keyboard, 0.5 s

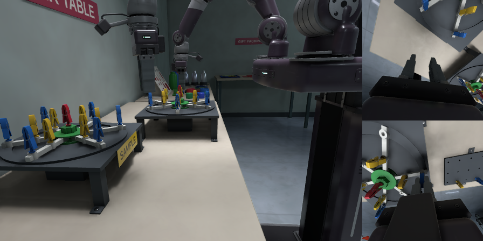R 1 123 1058, 0 100 0, 9 0 100, 11. L -84 57 526, 1 100 0, -29 0 96, 36. Base. Camera 291, -1 27 96, 100 3 0

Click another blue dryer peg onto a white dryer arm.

R> d2 f11 s1 x11
